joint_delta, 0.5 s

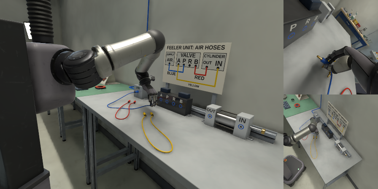R joints 120 33 39 93 105 94 -11, 469 -246 54, 5 -4 -100, -57 -82 1, 7, tips 12 29 104, 20 49 105, 5 49 105, -8 35 47. Torso joints 754. Base. Camera -286 -524 319, 88 40 -26, 43 -90 5

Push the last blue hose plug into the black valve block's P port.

R490495500460490497462493t502518493i498491497m500492496r500500501 B500500500
